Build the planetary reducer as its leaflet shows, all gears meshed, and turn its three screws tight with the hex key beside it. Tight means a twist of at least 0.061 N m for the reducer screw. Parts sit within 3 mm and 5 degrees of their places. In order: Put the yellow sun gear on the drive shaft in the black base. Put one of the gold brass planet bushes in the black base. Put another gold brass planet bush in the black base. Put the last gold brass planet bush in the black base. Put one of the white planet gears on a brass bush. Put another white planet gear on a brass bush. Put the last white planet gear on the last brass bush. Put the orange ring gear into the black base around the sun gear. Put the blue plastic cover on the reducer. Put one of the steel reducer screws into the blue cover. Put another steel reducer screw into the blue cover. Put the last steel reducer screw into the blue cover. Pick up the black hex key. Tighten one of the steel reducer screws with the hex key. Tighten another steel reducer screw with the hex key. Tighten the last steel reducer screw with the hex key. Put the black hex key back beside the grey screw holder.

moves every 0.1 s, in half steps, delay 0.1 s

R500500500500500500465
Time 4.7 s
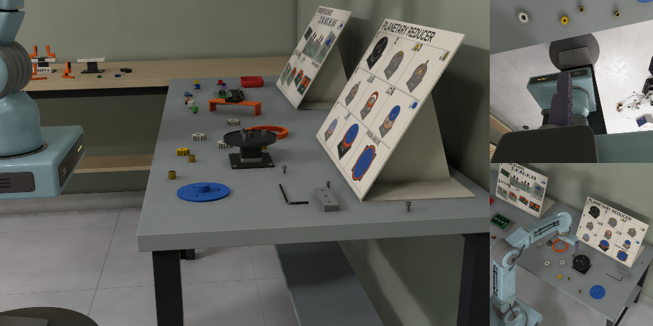C517 R476508546499600500509500400072e396442553

R499508502500502500500
R497522505500506500500
R493540508500512500500
R492558509500516500500
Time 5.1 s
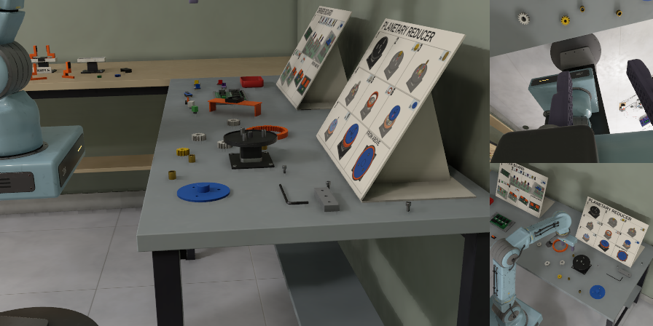C517 R475513547499600500504500400039e396442554

R490576513500516500500
R485594517500516500500
R484604518501516498500
R484606518501516498500
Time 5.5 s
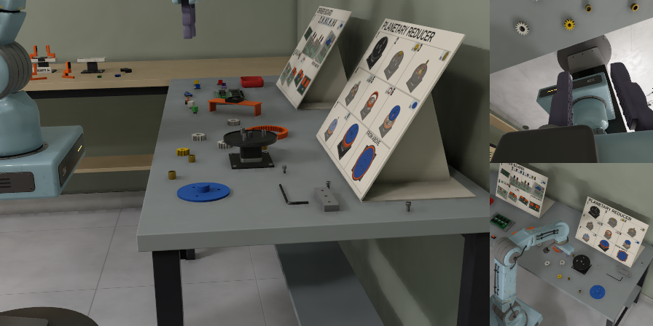C517 R472533550500600500492500400037e400443554

R484606518500516500500
R484606518500518500500
R485604517498518499500
R485604517498516499500
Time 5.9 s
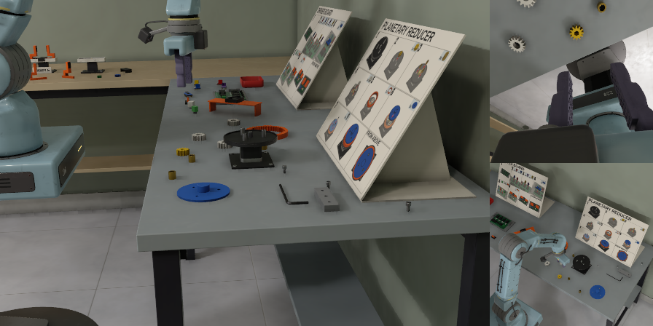C517 R469556554500600500479500402037e411447555

R486596515500514500500
R487584513500514500500
R491564511500512500500
R494544506500506500500
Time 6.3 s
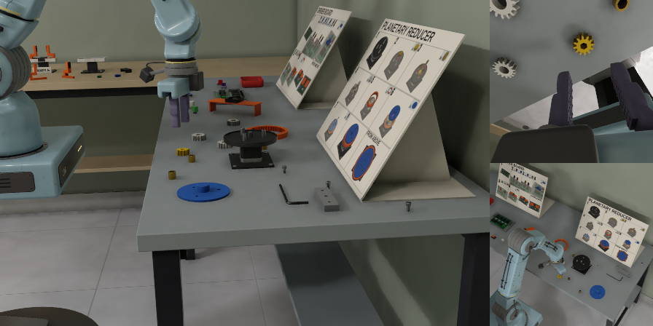C517 R466576557499600500468500405037e424454557

R497524501501504498500
hold
R500500500
hold
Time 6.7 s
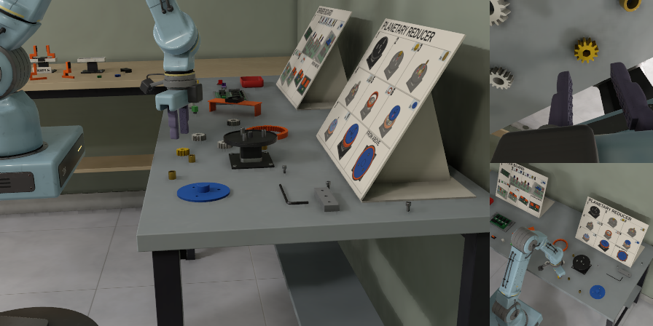C517 R466578557500600500467500406037e426455557

hold
R504514498499498502500
R507534492
R507542492500498500500
R502532497
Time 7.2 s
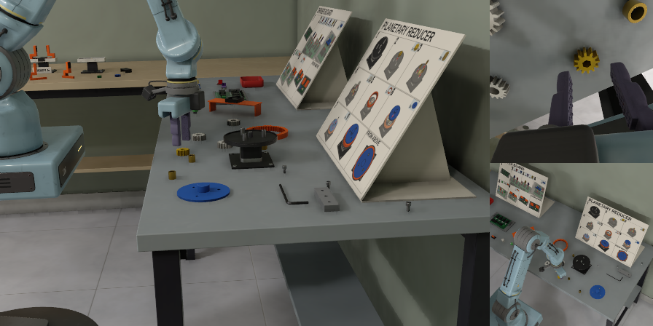C517 R467584556500600500468500405037e431459556

R501520498
R499510497
R499504497
hold
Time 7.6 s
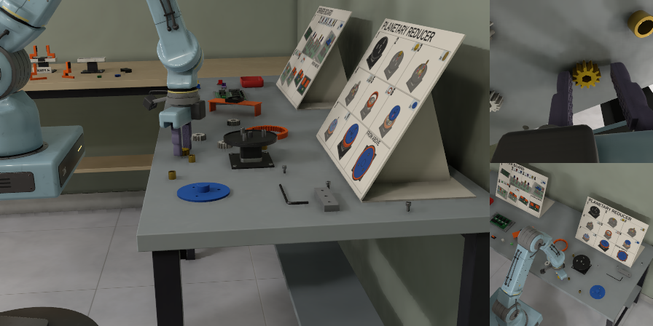C517 R467587556500600500468500405037e434461556

hold
R500500500500500500463
hold
hold
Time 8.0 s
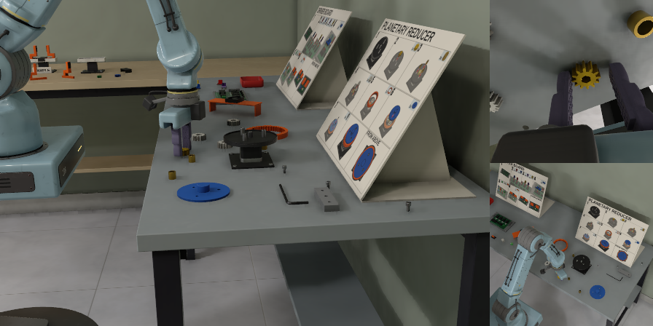C517 R467587556500600500468500405027e434461556

hold
hold
hold
R502486501
R505472499500498500500
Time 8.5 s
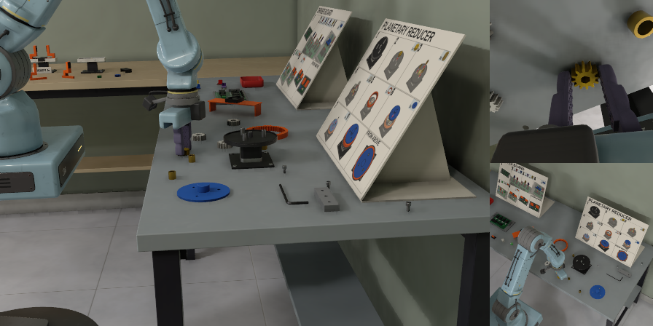C517 R467587556500600500468500405027e433460556

R520460491498492499500
R536456482499486502500
R559450475500478500500
R577452469500472500500
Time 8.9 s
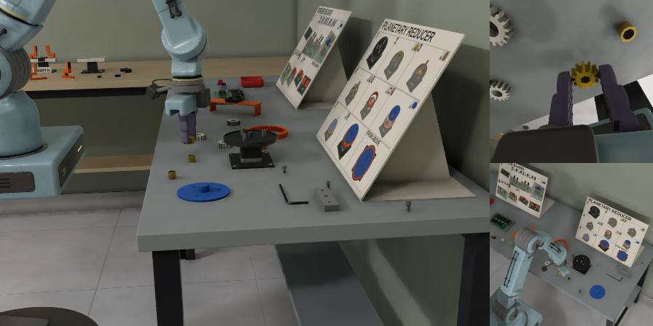C517 R475576552500600500479500402027e429457554

R586456463500470500500
R588464462500472500500
R579472466500476500500
R567482470500478500500
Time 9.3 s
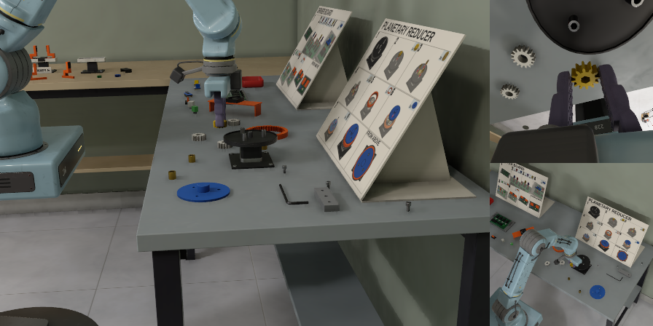C517 R493568545499600500500500400027e434461548

R548494478500484500500
R532502486501490498500
R516504496499494497500
hold
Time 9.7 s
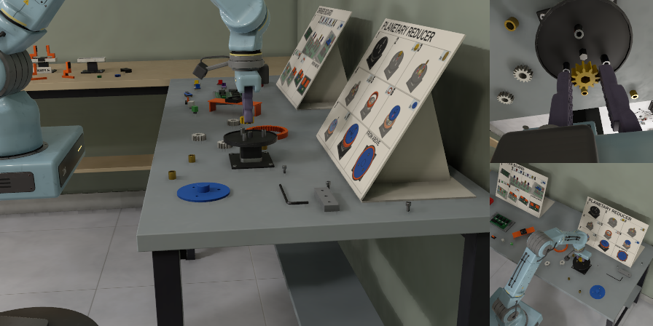C517 R501568541500600500509500400027e437464545

R500500500
hold
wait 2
R500502500
R500506500500498500500
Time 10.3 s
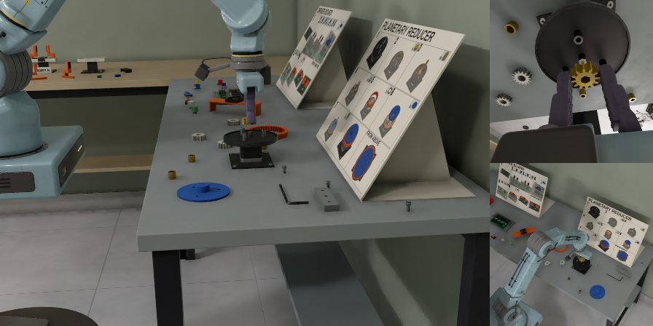C517 R501568541500600500509500400027e437464545

R502510501
R502510501500498500500
R500510500500496500500
R500510500
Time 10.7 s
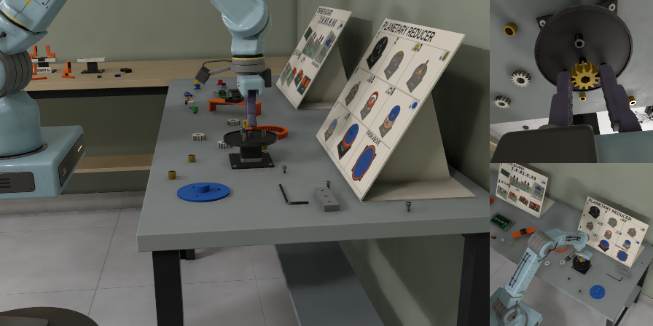C517 R501569541500600500511500401027e439465545

R500510500
R500508500
R500508500
R500510500
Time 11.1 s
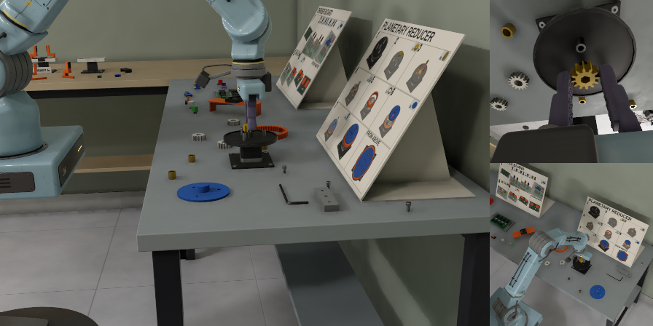C517 R501571541500600500512500401027e440466545

R500510500
R500510500
R500510500
R500510500
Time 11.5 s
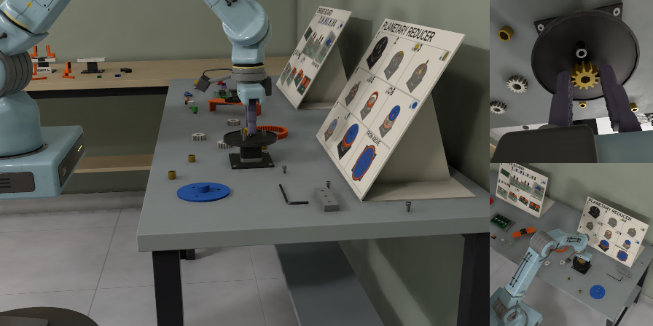C517 R501574541500600500512500401027e441467544

hold
hold
R500500500502500501515
R500500500502500501504
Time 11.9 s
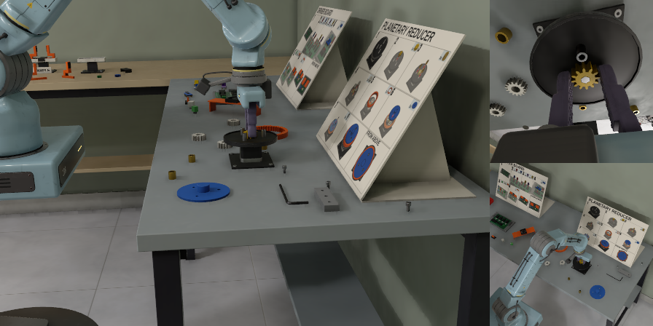C517 R501575541500600500512500401027e441468544

hold
hold
hold
R499498502
R500494504
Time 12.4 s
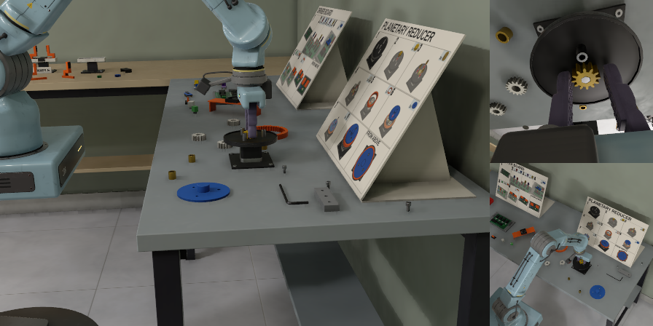C517 R501575541500600500512500401031e441468544

R501482503
R499472502500500500491
R484472500
R467480501
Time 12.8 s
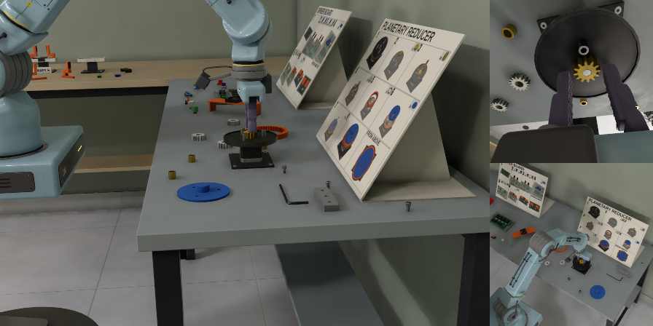C517 R500570542500600500512500401022e438465545

R437492499
R408502498
R393518499
R392534500
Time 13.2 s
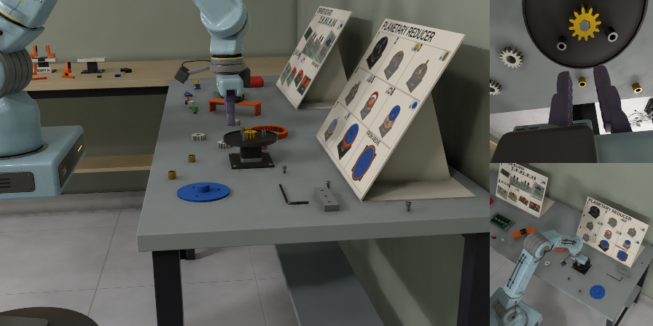C517 R485569542500600500511500401022e428457545

R418542500499502502500
R453542500
R483530501
hold
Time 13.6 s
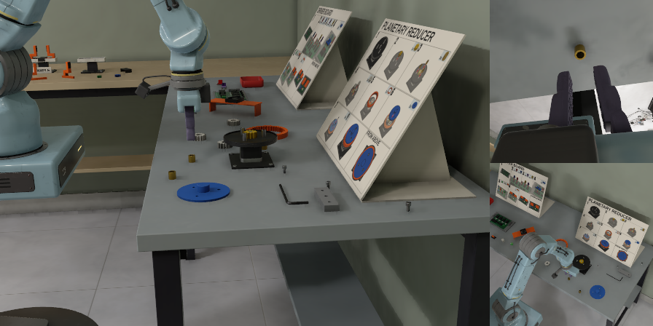C517 R470578542499600500511500401022e428457545

hold
hold
R504520498
R508538495
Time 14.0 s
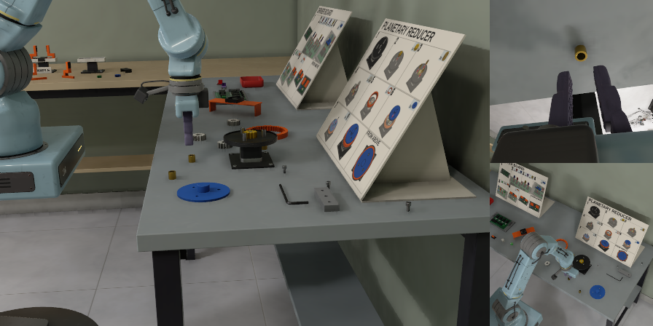C517 R470579542500600500511500401022e429458544

R508540495
R503532499
R501520498
R499510497
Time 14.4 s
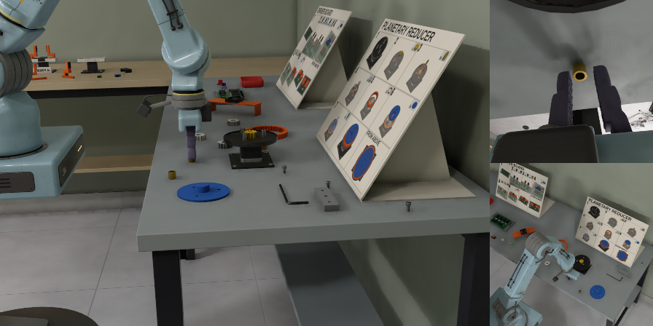C517 R471587541499600500511500401022e435463543

hold
R500502500
R500500500499500497478
R500500500
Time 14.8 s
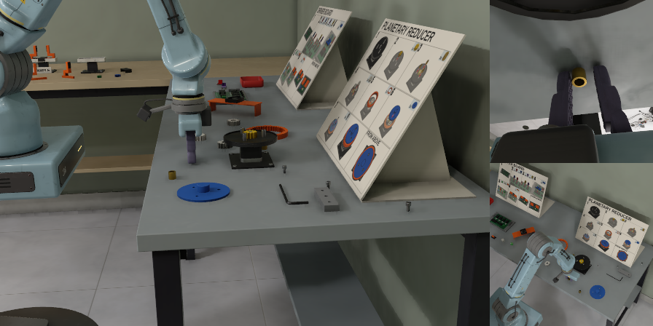C517 R471588541500600500511500401022e435463543

R500500500500500500500
hold
hold
hold
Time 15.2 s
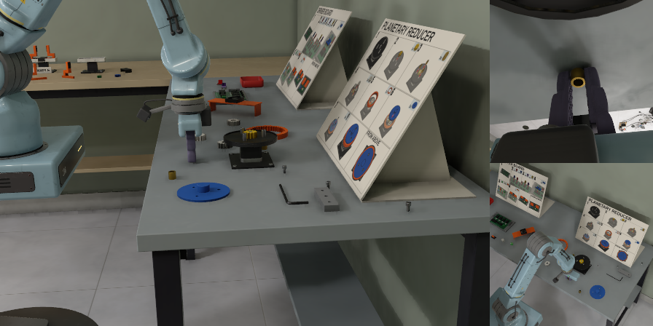C517 R471587541500600500511500401013e435463543

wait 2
R500486500
R504470500
R514454499
R531444500
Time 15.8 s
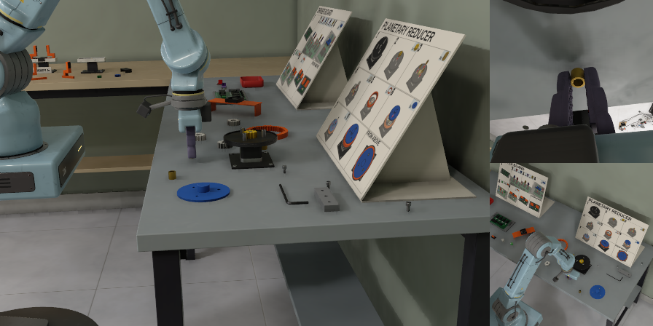C517 R472582541500600500511500401013e431460544

R557440499
R580444499500498500500
R596454500
R600468500
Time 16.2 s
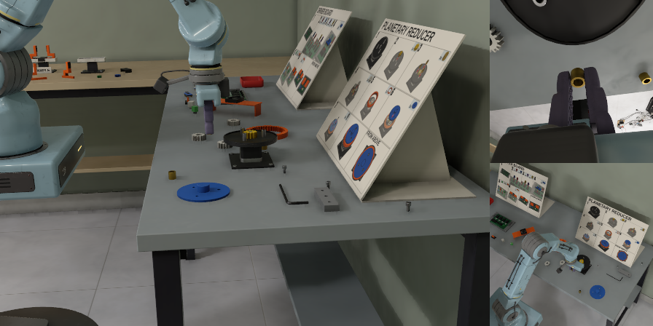C517 R485571541500600500512500401013e431459545

R594482499
R577494497
R555502498
R535510500500500500500
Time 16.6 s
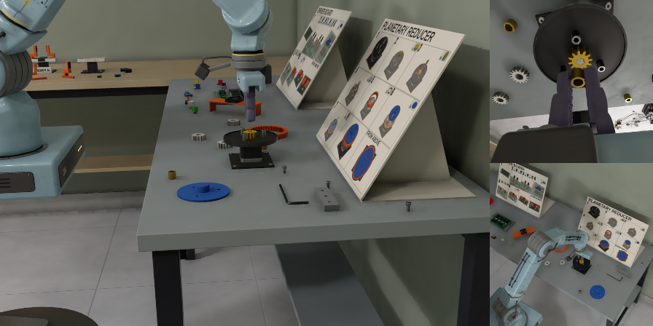C517 R504567540500600500512500401013e440467545

R516508500
hold
hold
hold
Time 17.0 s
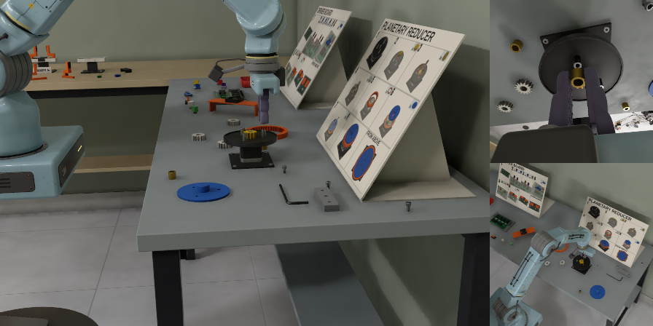C517 R508568540500600500512500401013e442469544

R500502500
R500506500
R500508500
R500508500
R500508500
